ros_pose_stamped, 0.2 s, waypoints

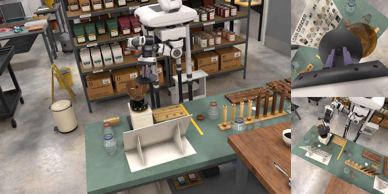R 640 -334 430, 25 -22 -94, -67 -75 0, 22. Base. Camera 2148 -609 1117, -87 14 -48, 23 97 -12
pose: {position: {x: 0.6405, y: -0.3341, z: 0.4302}, orientation: {x: 0.921, y: -0.351, z: 0.157, w: 0.058}}
gripper: {position: 0.0224}
base: {forward: 0.0000, left: 0.0000, turn_left: 0.000}

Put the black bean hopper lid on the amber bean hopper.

pose: {position: {x: 0.6148, y: -0.3788, z: 0.4332}, orientation: {x: 0.903, y: -0.395, z: 0.154, w: 0.066}}
gripper: {position: 0.0003}
base: {forward: -0.0001, left: -0.0001, turn_left: 0.000}
